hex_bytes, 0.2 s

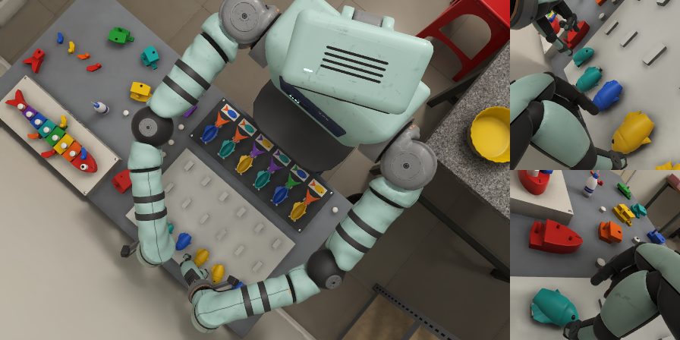R -299 970 -26, -22 97 -2, -14 -1 99, 31, tips 13 9 104, 13 69 105, 5 36 63. L -164 970 -184, 1 100 1, 76 -1 -66, 32, tips 13 -9 104, 13 -70 105, 5 -37 62. Base. Camera 1838, 0 100 9, 100 0 0

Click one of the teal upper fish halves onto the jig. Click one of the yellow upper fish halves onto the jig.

7F58068348098108119D37FF80E8018008008008008008008047F88338008008009978007F1800800800800800800800800800800
